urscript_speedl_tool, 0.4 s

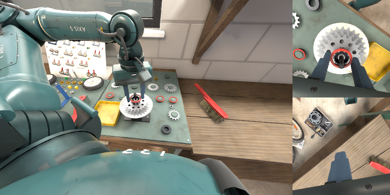R 406 196 49, 0 100 0, -84 0 55, 0. L -41 254 260, 0 100 0, -97 0 -23, 42. Base. Head 33 45. Camera 390, 0 71 71, 100 0 0

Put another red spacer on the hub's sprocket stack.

speedl(in_tool([0.000, 0.000, 0.000, 0.00, 0.00, 0.00]), a=5) # right
rq_move(255) # right
speedl(in_tool([0.000, 0.000, 0.022, 0.00, 0.00, 0.00]), a=5) # left
rq_move(180) # left
set_base([0.000, 0.000, 0.000])
set_head([0.00, 0.00])
